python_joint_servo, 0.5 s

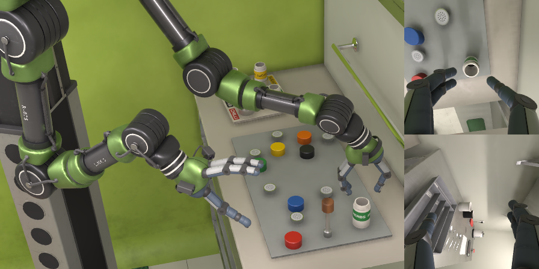R joints 9 -15 142 4 -88 -4, 532 -258 404, 98 -6 -20, 20 -2 98, 126, tips 0 -75 146, 12 74 147, -12 74 147. L joints -11 29 59 -19 -51 -151, 711 136 132, 0 0 -100, 98 19 0, 54, tips 0 36 145, 12 -35 146, -12 -35 146. Torso joints 753. Base. Camera 836 -1210 1246, -31 76 -57, 95 31 -10
right.servo_j([0.154, -0.268, 2.476, 0.066, -1.532, -0.062])
right.gripper.move(0.126)
right.move_thumb(0.000, -0.075, 0.146)
right.move_index(0.012, 0.074, 0.147)
right.move_middle(-0.012, 0.074, 0.147)
left.servo_j([-0.198, 0.510, 1.033, -0.333, -0.895, -2.637])
left.gripper.move(0.054)
left.move_thumb(0.000, 0.036, 0.145)
left.move_index(0.012, -0.035, 0.146)
left.move_middle(-0.012, -0.035, 0.146)
torso.move(0.753)
base.move(0.000, 0.000, 0.000)

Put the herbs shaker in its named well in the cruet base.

left.servo_j([-0.200, 0.517, 1.015, -0.331, -0.884, -2.641])
left.gripper.move(0.055)
left.move_index(0.012, -0.036, 0.146)
left.move_middle(-0.012, -0.036, 0.146)
